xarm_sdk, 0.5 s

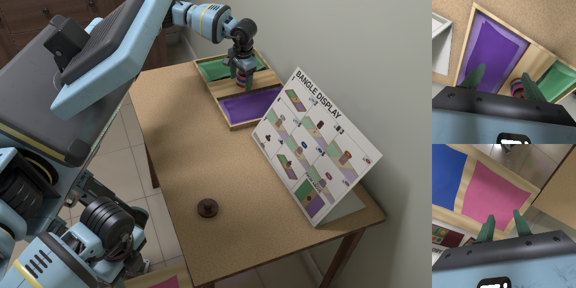R 333 -303 219, 0 1 -100, 26 97 1, 40. L 416 535 121, -1 2 -100, -76 65 1, 78. Base. Camera 595 -605 1011, -16 66 -73, 97 24 1
right.set_servo_cartesian([333.3, -302.6, 219.4, 179.6, 0.2, 165.1])
right.set_gripper_position(310)
left.set_servo_cartesian([416.2, 534.7, 121.2, 179.2, 0.5, -130.9])
left.set_gripper_position(605)
base.move(0.0, 0.0, 0.0)

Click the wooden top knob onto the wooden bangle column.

right.set_servo_cartesian([333.4, -302.4, 219.5, 179.6, 0.2, 165.1])
left.set_servo_cartesian([418.5, 404.4, 113.7, 179.6, 0.2, -130.9])
left.set_gripper_position(389)
base.move(-0.1, 0.0, 0.0)
